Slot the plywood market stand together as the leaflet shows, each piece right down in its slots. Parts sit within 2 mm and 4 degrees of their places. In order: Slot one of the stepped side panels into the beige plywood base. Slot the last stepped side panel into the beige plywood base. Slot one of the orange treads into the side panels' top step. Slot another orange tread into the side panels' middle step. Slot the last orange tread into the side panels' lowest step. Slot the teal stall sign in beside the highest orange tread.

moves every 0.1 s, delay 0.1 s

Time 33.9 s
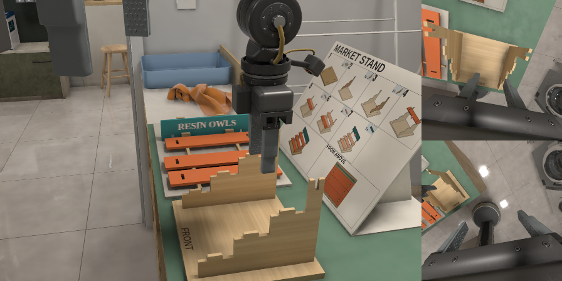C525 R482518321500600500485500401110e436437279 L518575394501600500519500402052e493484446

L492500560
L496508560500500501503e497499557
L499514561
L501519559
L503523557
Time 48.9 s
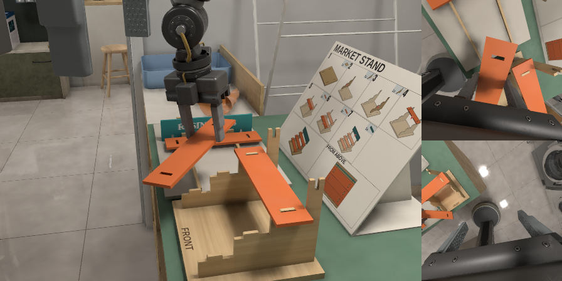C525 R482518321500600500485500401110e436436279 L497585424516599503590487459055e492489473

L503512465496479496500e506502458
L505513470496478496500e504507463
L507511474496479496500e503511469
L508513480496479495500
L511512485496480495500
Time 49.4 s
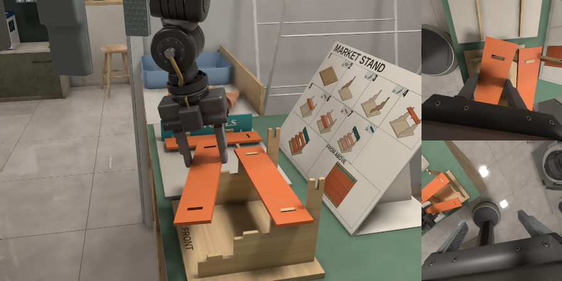C525 R482518321500600500485500401110e436436279 L499590409521598504598479493055e494492456

L511511492496482496500
L511508497496485497500
L506505500497491498500
hold
hold
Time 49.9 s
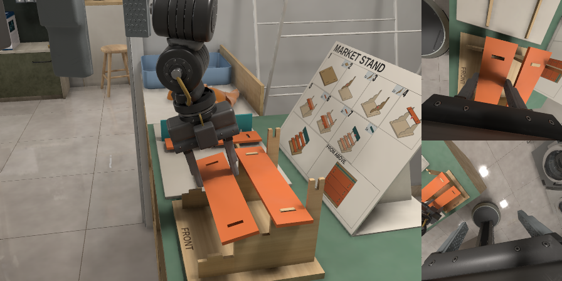C525 R482518321500600500485500401110e436436279 L503595406525597505595474518055e494497455

hold
hold
hold
hold
L503502500
L505504501
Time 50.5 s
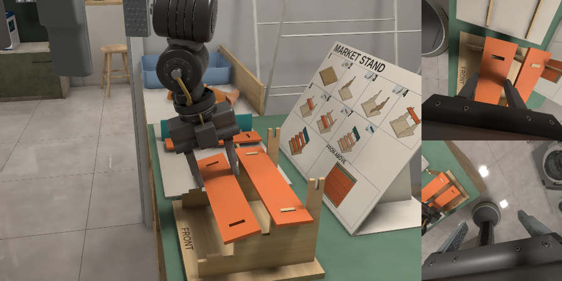C525 R482518321500600500485500401110e436436279 L503595406526597504595474518055e494497455

L506505502
L505505502
L504505501
L502506500
L501505500
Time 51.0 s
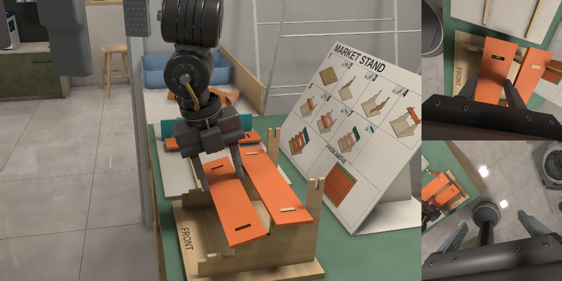C525 R482518321500600500485500401110e436436279 L506597407525597505595474518055e494499455

L500505500
hold
hold
L500500500
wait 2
L500500500500500500514
L500500500500500500506
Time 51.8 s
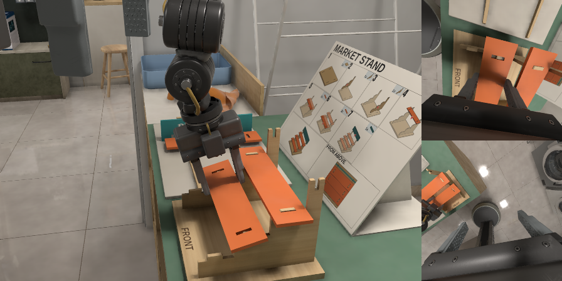C525 R482518321500600500485500401110e436436279 L506599407526597505595474518055e494500455

hold
hold
L500500500500500497500
L499498500501500493500
L498497500503500488500
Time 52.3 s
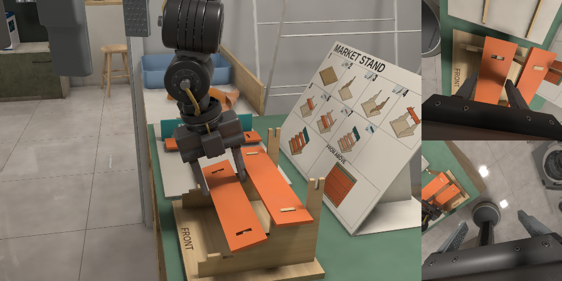C525 R482518321500600500485500401110e436436279 L506599407529596505594471518061e494500454

L498496500504500485500e499498474
L498496499503500485500e497495469
L499496499503500488500e497493470
L500497500502499492500e498493477
L500499501501499496500
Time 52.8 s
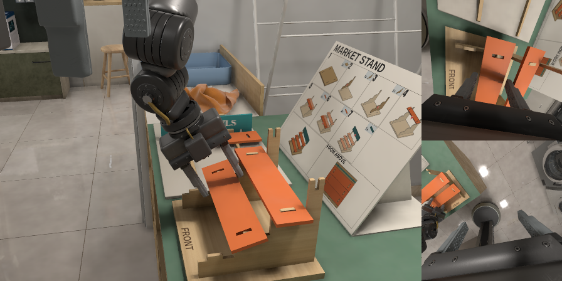C525 R482518321500600500485500401110e436436279 L505597406548587510586451516061e493498442

hold
hold
L500500500500500500489
hold
hold
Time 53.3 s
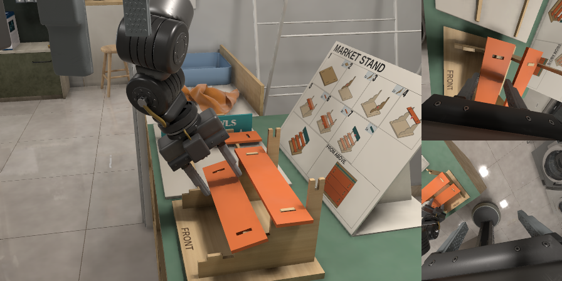C525 R482518321500600500485500401110e436436279 L505597407549587510585450516050e493498441

hold
L499500500500500500486
hold
hold
hold
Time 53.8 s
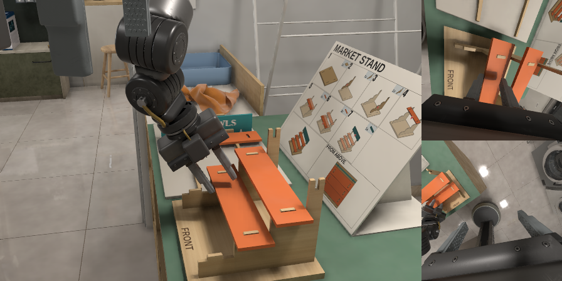C525 R482518321500600500485500401110e436436279 L505597407549587510585450517036e493498441

L498499500
L495497499
L494496499
hold
hold
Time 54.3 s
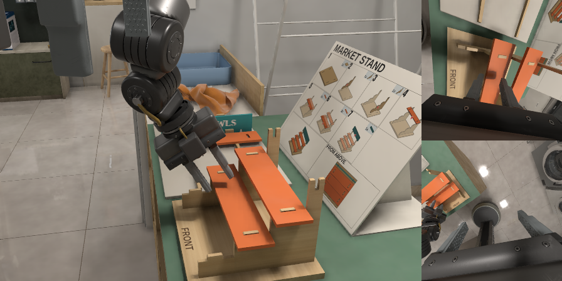C525 R482518321500600500485500401110e436436279 L503596406549587510585450516036e492497440

hold
L494492499501503501500e499485492
L487484499502506502503e498474487
L483477504505511505500e498467495
L483477511507514507497
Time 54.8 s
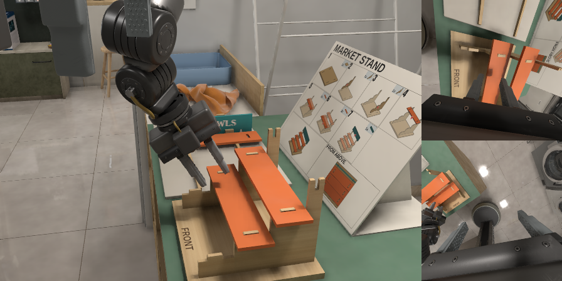C525 R482518321500600500485500401110e436436279 L500591406548588509587452509037e492489437

L487478522507516508500
L490479530507517508491
L492480540507518509500
L494480546507519509496
L496481551506518508500
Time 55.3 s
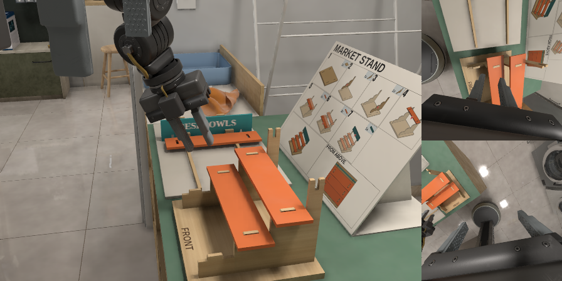C525 R482518321500600500485500401110e436436279 L495581421538592507591465478026e492478456

L497482554505518508497
L499487555505518508500e482487578
L503491556505519508500e476494578
L507497555505519507500e472509579
L510501554504519507496e468517575
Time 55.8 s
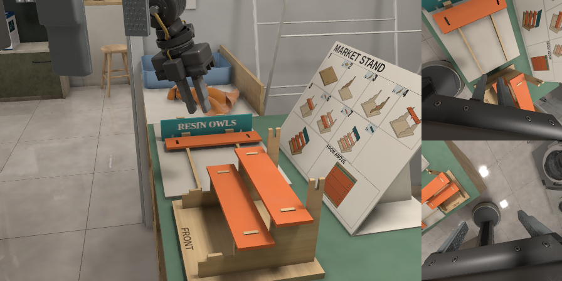C525 R482518321500600500485500401110e436436279 L495575447528596505583479449023e483474493

L512507553504519507500
L515511551503519507500
L518517550503520507500e471523543
L520521549503520507500e476524533
L521525547502520507500
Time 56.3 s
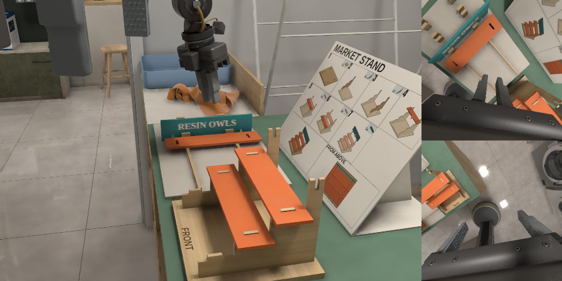C525 R482518321500600500485500401110e436436279 L503581471517599503565491424019e469484518

L520527543502520507503
L518529539501520506500
L516529533501520506500e499520503
Re500499500 L512530527501520506500e502523499
L509530520500519506503
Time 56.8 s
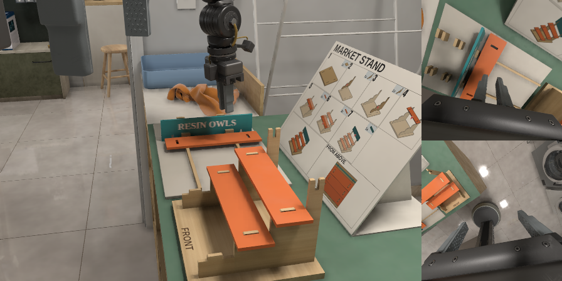C525 R482518321500600500485500401110e436436279 L511595489506600501538499408022e467493522

L505528513500517505495
L503523507500514504500
L500513502500509502500
L500505500
hold
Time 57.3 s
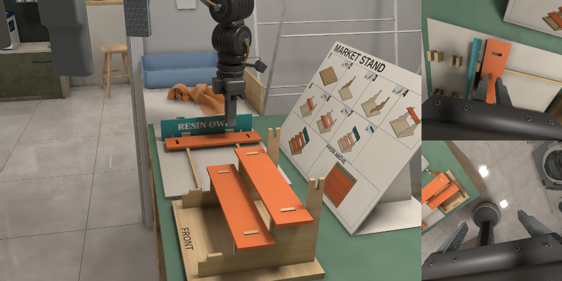C525 R482518321500600500485500401110e436436279 L513604493500600500519500402017e470498518

hold
hold
hold
hold
L497508499
L494516499
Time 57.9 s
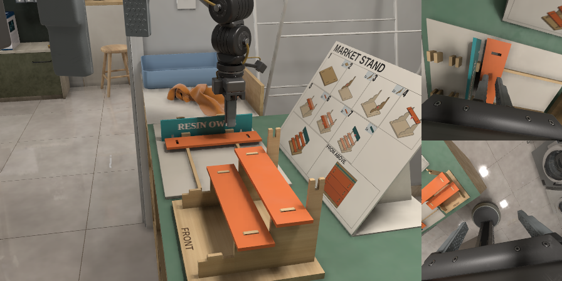C525 R482518321500600500485500401110e436436279 L512605493500600500519500402017e469499518

L492521499
L495520499
L497517500
L499513499
L500507495
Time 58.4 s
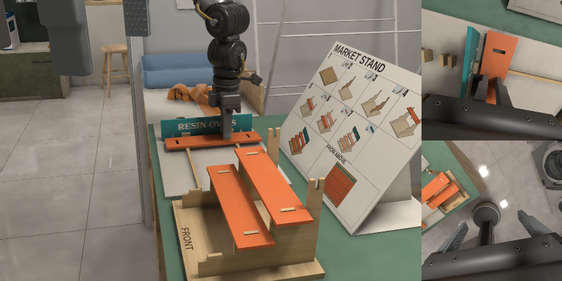C525 R482518321500600500485500401110e436436279 L510614492500600500519500402017e470504517

L501503491
L501503488
L502502489500500500505
L502497492
L502490497500500500527
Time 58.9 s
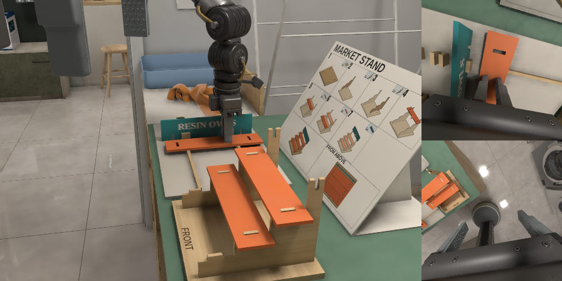C525 R482518321500600500485500401110e436436279 L511614488500600500519500402018e472504515

L503483501
L504480502499500500531
L505481503
L505484503
L504490502
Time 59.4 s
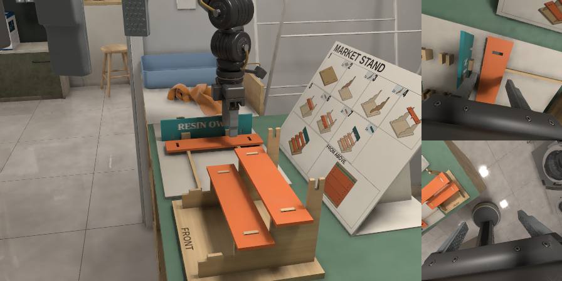C525 R482518321500600500485500401110e436436279 L513605489500600499519499402063e471500517

hold
L500499500
hold
hold
hold
L499508499
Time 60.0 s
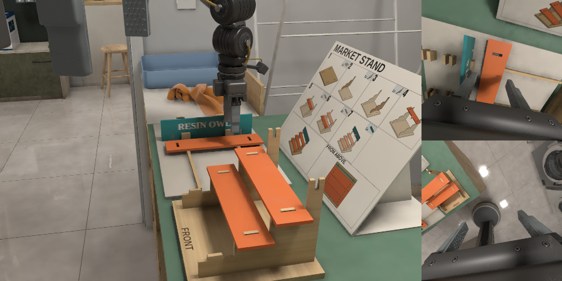C525 R482518321500600500485500401110e436436279 L513604489500600499519499402063e471499517

L499516498501500500500
L499522498
L500521499
L500518499e505508493
L500513500
